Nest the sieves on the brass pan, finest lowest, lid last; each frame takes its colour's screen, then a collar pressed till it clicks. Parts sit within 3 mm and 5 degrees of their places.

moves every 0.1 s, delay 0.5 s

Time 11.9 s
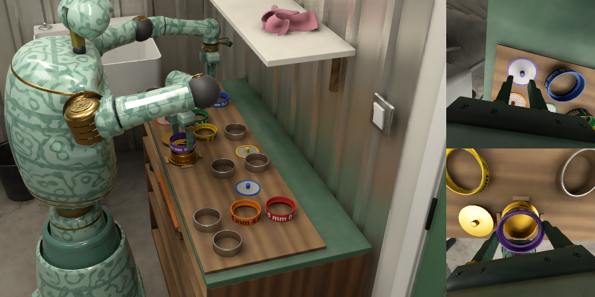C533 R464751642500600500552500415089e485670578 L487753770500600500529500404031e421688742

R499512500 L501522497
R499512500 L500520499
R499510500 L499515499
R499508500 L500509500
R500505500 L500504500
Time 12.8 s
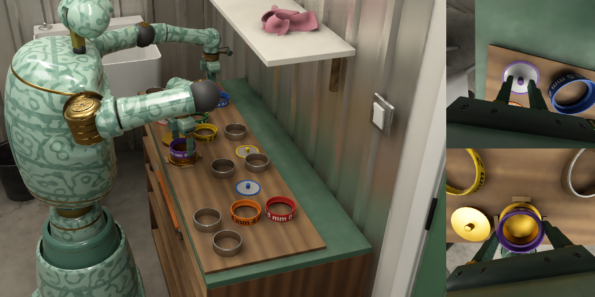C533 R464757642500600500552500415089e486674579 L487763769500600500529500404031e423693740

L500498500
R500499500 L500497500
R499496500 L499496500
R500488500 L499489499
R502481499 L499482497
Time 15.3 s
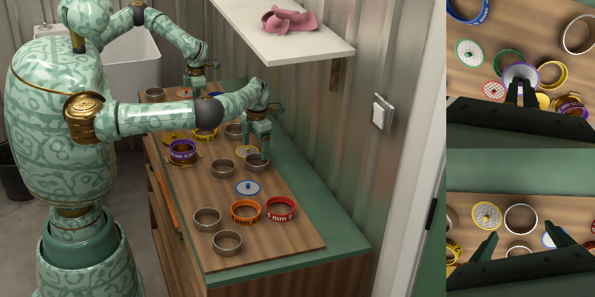C533 R524751630499600500552501415097e488682570 L474745697500600500529500404011e421672741

L490499447
L491501453499501499500
L493505464
L495508475
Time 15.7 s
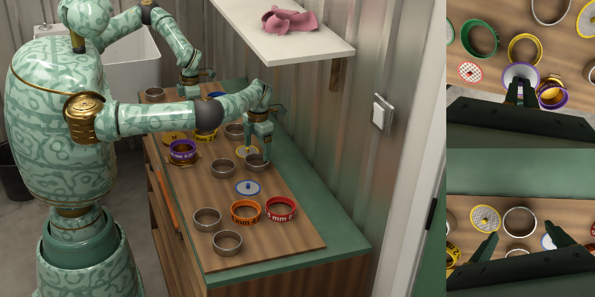C533 R526752630500600500552500415097e488683570 L469742671499600501529501404011e433667729

L497508487
L499507494
L500505499
hold
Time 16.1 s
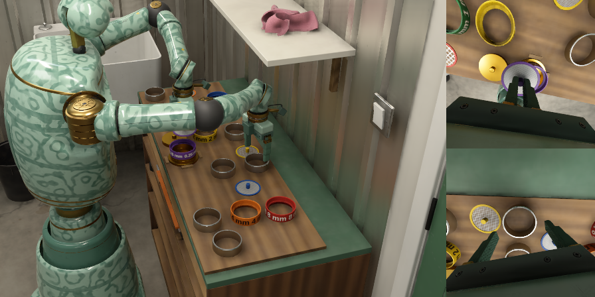C533 R526753630500600500552500415097e488683570 L465742649499600501529501404011e443664714

hold
hold
R500508501 L499508500
R501517502 L499516500
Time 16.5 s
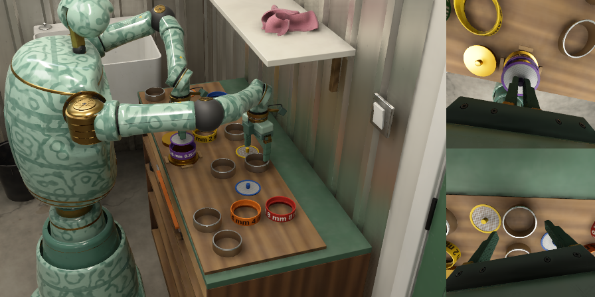C533 R526753630500600500552500415097e488683570 L464745642500600500529500404011e446666708

R501522502499499500500 L500518499
R501519501 L500514499
R500513500500500500500 L499511500
R499508500 L499509500
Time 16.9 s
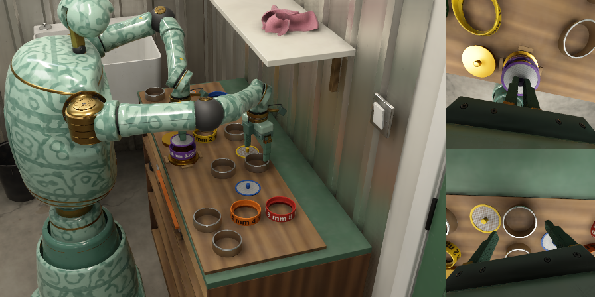C533 R526753630500600501552500415097e488683570 L464746642500600500529500404011e446667708

R499504500
L500501500
hold
hold
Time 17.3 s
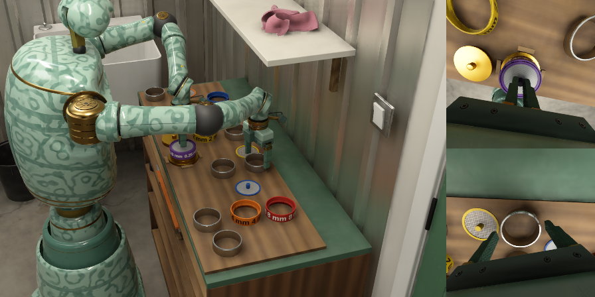C533 R527760631500600500553500415097e487688573 L464753642500600500528500404011e447671707

R500499500500500500473 L500500500500500500515
R500498500
L499499500
R499496500 L499497500
R499488500 L500490501
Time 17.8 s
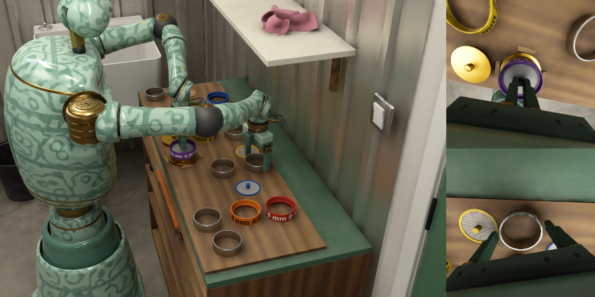C533 R526763631500600500553500415097e487689573 L464755642500600500528500404011e448673707

R498480500 L501484505
R488475502 L505484519
R476474505 L509488534500500500540
R466478507500500500500 L513493547500499500540
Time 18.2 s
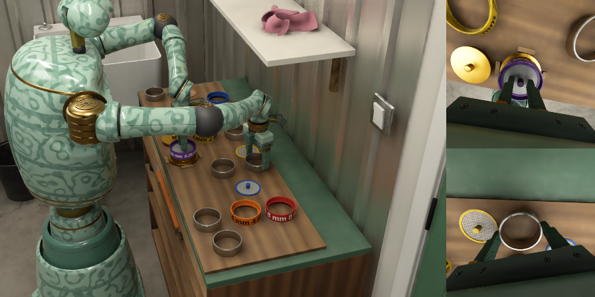C533 R527763631500600500553500415082e487689573 L464755642500600500528500404026e448673707

R461484507 L515498553500499500540
R458490507 L516501556501500500540
R458492507 L516501556501500500533
R457492508 L516501556
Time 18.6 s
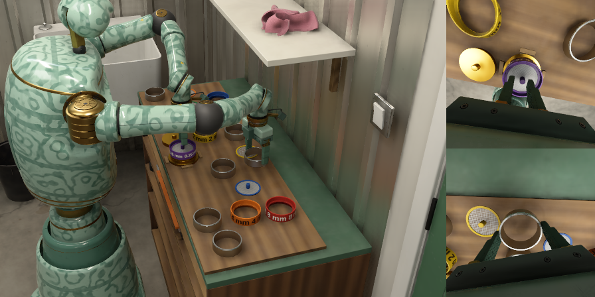C533 R525756631500600500553500415082e488685571 L465750645500600500528500404026e446669710

R457492508 L515501556
R457493508 L515501556501500500500
R458492508 L516501555
R458492508 L516501555
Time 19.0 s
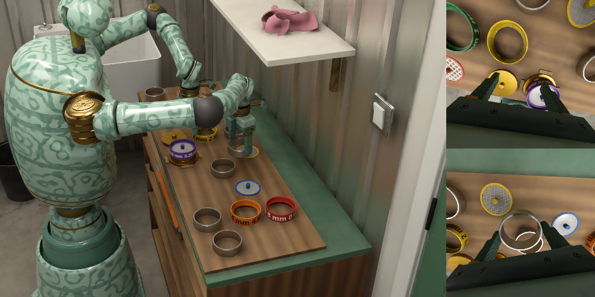C533 R510749634501600500553500415082e488678566 L471748666500600500529500404101e437670725

R458492508 L516501555
R457494507 L515501556501500500500
R459496507 L515501555
R465500506 L516501555
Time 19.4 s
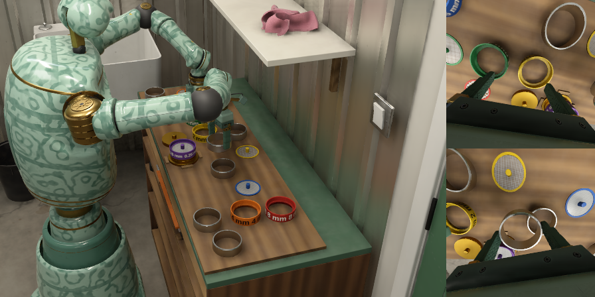C533 R492746637501600500553500415082e487673567 L478749689500600499529499404104e427673736

R474503505501500500500 L516501554
R485505503 L514502547
R493506501 L511503538
R498504500 L508504527
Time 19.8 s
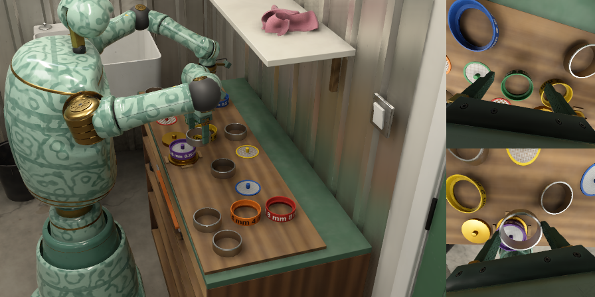C533 R475743640500600499553499415082e486667572 L485749712500600500529500404104e421677741

R500502499 L506505517
L503504507
L501503501
R499499500
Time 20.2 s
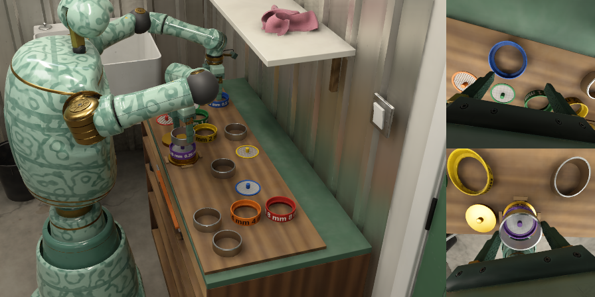C533 R464744642501600500553500415082e485666577 L492750734500600499529499404104e421681742

hold
hold
hold
R499506500
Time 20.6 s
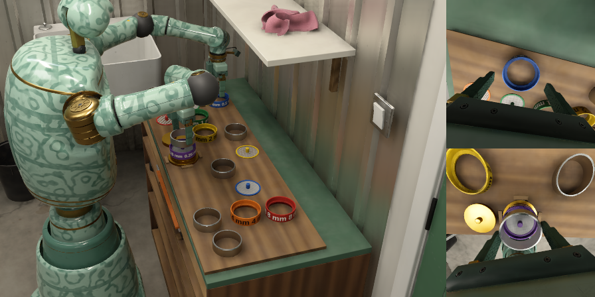C533 R464746642500600500553500415082e485667577 L494752742500600500529500404104e423683741

R499512500
R499513500
R500511500
R500508500
R499505500500500500510
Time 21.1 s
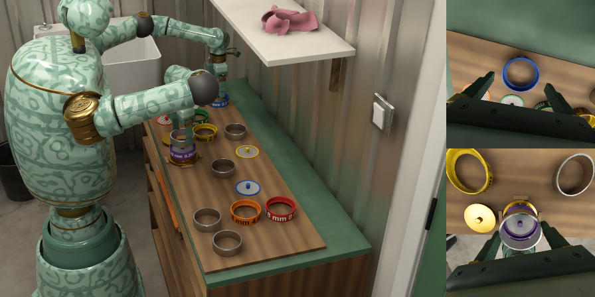C533 R464746642500600500553500415082e485667577 L494752742500600500529500404104e423684741

R499503500500500500507
hold
hold
R500497499 L500501500
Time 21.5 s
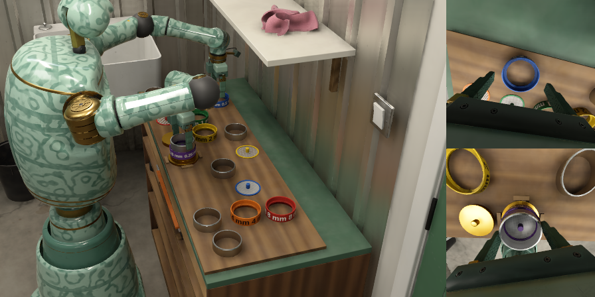C533 R464750642500600500553500415082e485670578 L494752742500600500529500404104e423683741

R500489499 L499509500
R500483500 L499517499
R499487500 L499522499
R500495499500500500482 L499522500
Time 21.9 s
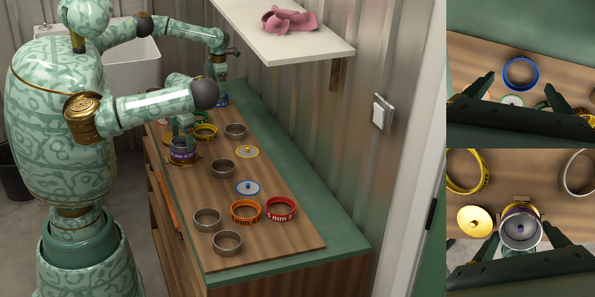C533 R464752642500600500553500415089e485671578 L494752742500600500529500404104e423683741

R500501499 L499517500500500500500
R499504500 L500509500
R499508500 L500504500
R499510500
